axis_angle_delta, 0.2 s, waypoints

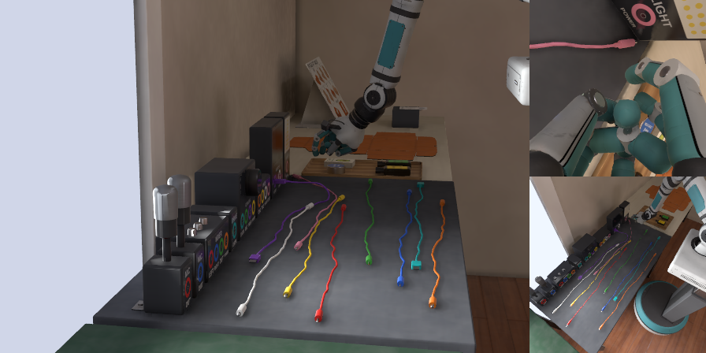R 629 -307 71, 61 -29 -74, -21 -96 21, 29, tips 0 19 119, 25 -8 147, 15 22 146, 17 -13 98, 23 7 76. Base. Camera 359 1984 519, 19 -96 -21, -98 -19 0

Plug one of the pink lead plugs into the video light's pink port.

position: 2.2 0.4 -0.4; rotation: 0.00 0.07 -1.00 8.5; gripper: 3.4; thumb: 0.0 0.9 -1.7; index: 0.0 -0.1 0.0; middle: 0.0 0.0 0.0; ring: -0.5 -0.3 -0.5; little: -0.3 -0.1 1.7
base: 0.0 0.0 0.0
